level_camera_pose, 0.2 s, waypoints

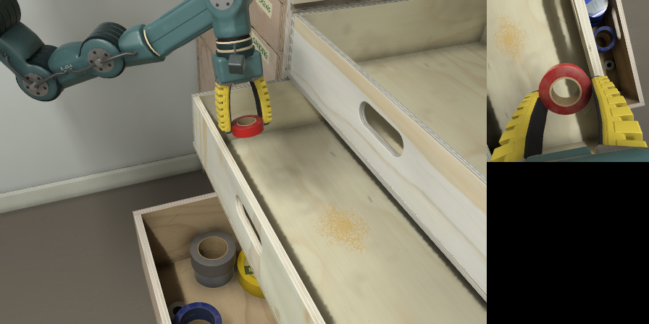R 11 511 737, 14 95 -27, -95 6 -31, 57. Base. Camera 1066, 1 63 77, 100 -1 0
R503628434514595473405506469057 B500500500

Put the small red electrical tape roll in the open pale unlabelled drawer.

R510637440510597479407501465047
